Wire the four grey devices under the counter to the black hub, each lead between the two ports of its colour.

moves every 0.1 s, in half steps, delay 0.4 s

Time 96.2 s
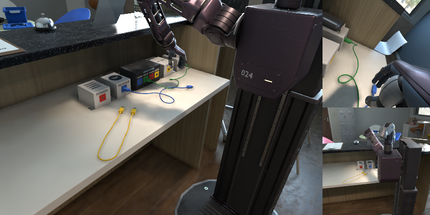C530 R525596517497600508593500537026t513520604i518559605m503559606r489559602l477561592e488501464

R523512486502564499500
R525512487502564499500
R525514487500562500500
R523516488500564500500
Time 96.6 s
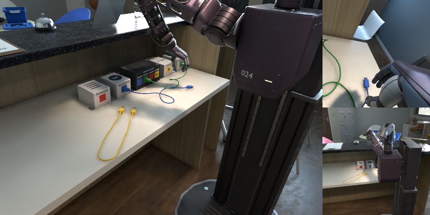C530 R529598515501600509600500493026t513520604i518559605m503559606r489559602l477561592e488505469

R521516488500562500500
R519518489502554499500
R516522492502544499500
R507530495500528500500
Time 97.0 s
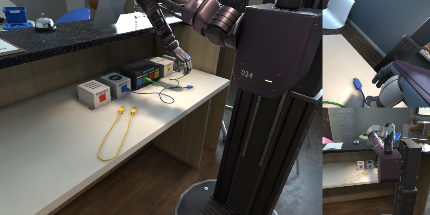C530 R534601512505600508587500451026t513520604i518559605m503559606r489559602l477561592e490510476

R498532501500512500500
R496522501
hold
hold
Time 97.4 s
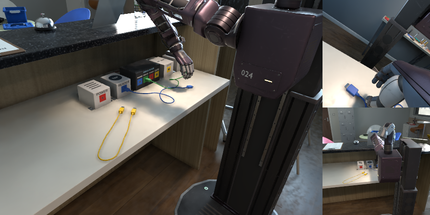C530 R538604511508599506563500422026t513520604i518559605m503559606r489559602l477561592e492516483

hold
R512518504501496502500
R522538509501494502500
R523550511500494500500
